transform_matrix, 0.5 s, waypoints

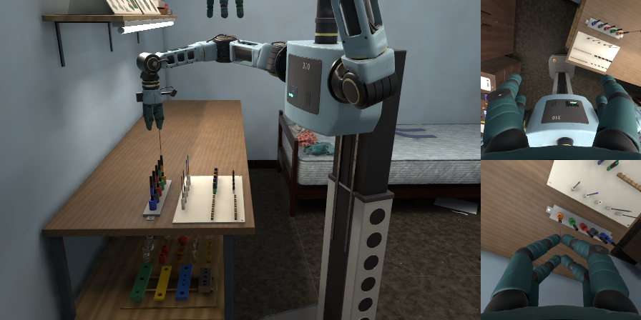R 490 -412 239, 0 0 -100, -13 99 0, 0, tips 19 -8 131, 19 8 132, -19 6 131, -19 -7 131. L 348 17 620, 0 0 -100, 0 -100 0, 112, tips 19 66 131, 19 -66 131, -19 -66 131, -19 66 131. Base. Camera 635 983 614, -30 -89 -35, -95 32 0
right matrix: -0.991 -0.133 -0.003 0.490 -0.133 0.991 0.001 -0.412 0.003 0.001 -1.000 0.239; gripper: 0.000; thumb: 0.019 -0.008 0.131; index: 0.019 0.008 0.132; middle: -0.019 0.006 0.131; ring: -0.019 -0.007 0.131
left matrix: 1.000 0.000 -0.002 0.348 0.000 -1.000 0.002 0.017 -0.002 -0.002 -1.000 0.620; gripper: 0.112; thumb: 0.019 0.066 0.131; index: 0.019 -0.066 0.131; middle: -0.019 -0.066 0.131; ring: -0.019 0.066 0.131
base: 0.000 0.000 0.000

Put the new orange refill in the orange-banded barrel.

right matrix: -0.991 -0.135 -0.003 0.490 -0.135 0.991 0.001 -0.413 0.003 0.002 -1.000 0.194; thumb: 0.019 -0.004 0.130; index: 0.019 0.000 0.129; middle: -0.019 0.002 0.129; ring: -0.019 -0.003 0.129
left matrix: 1.000 0.000 -0.003 0.348 0.000 -1.000 0.001 0.017 -0.003 -0.001 -1.000 0.620
